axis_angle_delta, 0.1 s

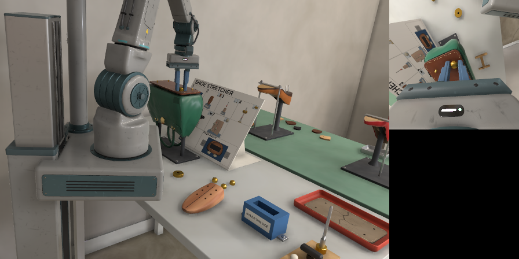R 254 360 288, 1 0 -100, -98 -19 -1, 19. Base. Camera 104 -886 555, 16 93 -32, 99 -14 9

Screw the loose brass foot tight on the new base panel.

position: -0.1 -0.1 0.1; rotation: 0.01 -0.01 -1.00 30.5; gripper: 0.0
base: 0.0 0.0 0.0
